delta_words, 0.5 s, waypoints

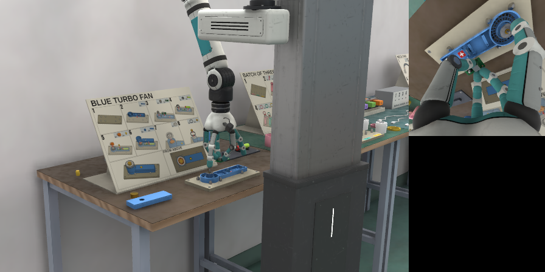R 55 449 1569, 1 100 0, -77 0 64, 13, tips 0 -17 146, 89 -29 145, 8 11 145, -7 12 148, -89 -29 145. Base. Camera 518, 0 24 97, 100 -1 0

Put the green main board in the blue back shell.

R left 2 down 18 near 38 tipaway 0 close 13t500506497i500500500m499499499r503492496l500500500 B500500500
